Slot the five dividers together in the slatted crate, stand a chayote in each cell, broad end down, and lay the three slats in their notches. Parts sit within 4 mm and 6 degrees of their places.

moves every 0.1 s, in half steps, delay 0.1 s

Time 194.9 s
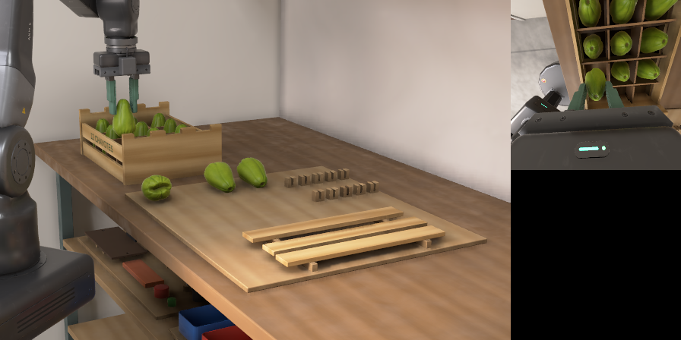C516 R430600701500600500588500547036e398494628

R499552498
R500546497
R500534497
R500524497502498499510
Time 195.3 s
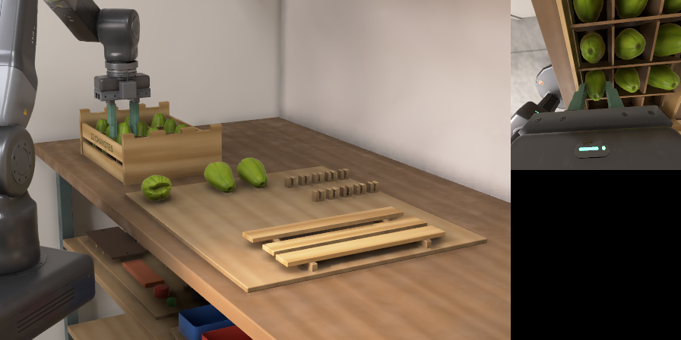C516 R430612701500600500588500547036e399496635

R499510498502498499508
R499502498500500500500
hold
hold
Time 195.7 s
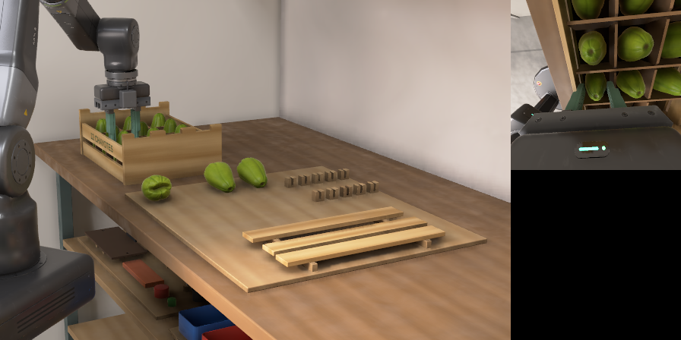C516 R430615701500600500588500547045e400497636

hold
hold
hold
hold
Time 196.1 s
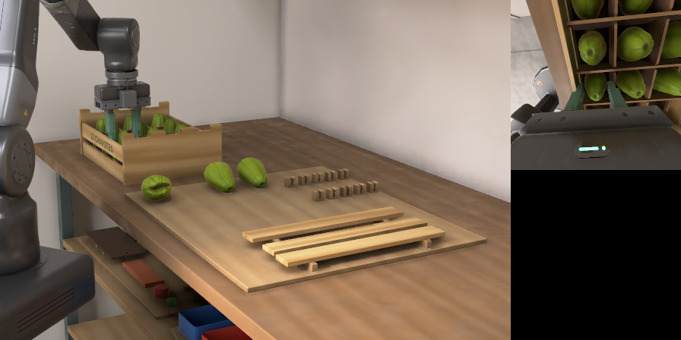C516 R430615701500600500588500547044e400497637

R500468497
R504434495
R518410484508500504500
R539410465513502507520
